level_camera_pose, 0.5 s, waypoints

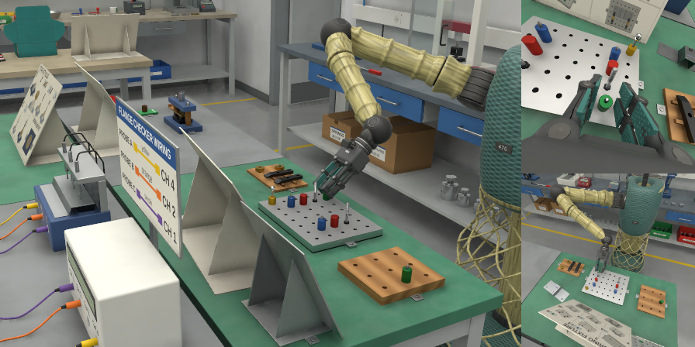R 199 691 1656, -67 66 -35, -46 2 89, 33. Camera 753, 0 37 93, 100 -1 0
R550673664433566465454502589033

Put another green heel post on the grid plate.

R550667664433566465455501589032
